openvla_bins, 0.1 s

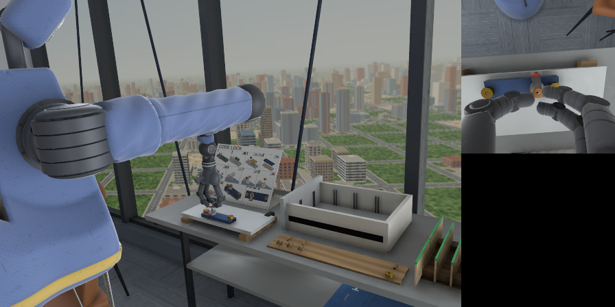R -81 231 1617, 6 97 24, -69 -14 71, 6, tips 0 -17 159, 15 15 161, -15 9 159. Base. Camera 684, -8 -97 -23

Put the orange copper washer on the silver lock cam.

129 128 128 128 128 128 0 128 128 128 128 128 128 128 128 128 128 128 128
